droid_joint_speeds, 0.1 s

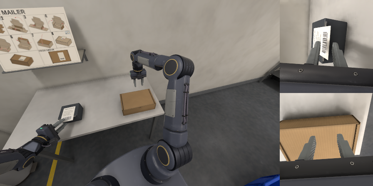R joints 6 38 8 68 -24 82 18, 545 -275 148, -11 1 -99, -20 -98 1, 44. L joints 20 28 -17 120 -81 -53 -60, 499 276 87, 77 -50 -40, -42 8 -91, 24. Torso joints 413. Base. Camera 44 -35 665, 60 -30 -74, -45 -90 0

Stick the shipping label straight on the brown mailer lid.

[0.00, 0.00, 0.00, 0.00, 0.00, 0.00, 0.00, 0.60, -0.11, 0.02, 0.07, -0.06, 0.11, 0.13, 0.04, 0.78, 0.000, 0.000, 0.000, 0.00]
